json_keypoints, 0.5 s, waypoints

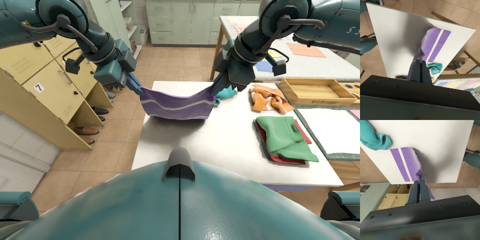R 416 -101 1082, 22 29 -93, -97 3 -22, 4. L 422 123 1080, 21 -31 -93, 97 -3 23, 3. Base. Head 0 52. Camera 105 0 1332, 62 0 -78, 0 -100 0
{"right": {"points": [388.9, -135.9, 1193.4, 427.5, -101.6, 1084.4, 403.8, -100.9, 1079.0]}, "left": {"points": [396.1, 159.5, 1190.9, 432.8, 122.3, 1082.2, 410.5, 123.0, 1076.9]}, "base": [0.0, 0.0, 0.000], "head": [-0.001, 0.901]}

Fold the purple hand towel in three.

{"right": {"points": [346.7, -134.4, 1154.0, 370.6, -100.1, 1041.1, 350.7, -99.5, 1038.8]}, "left": {"points": [352.4, 160.8, 1151.8, 375.6, 124.3, 1039.4, 355.7, 125.0, 1036.9]}, "base": [-0.1, -0.2, 0.000]}
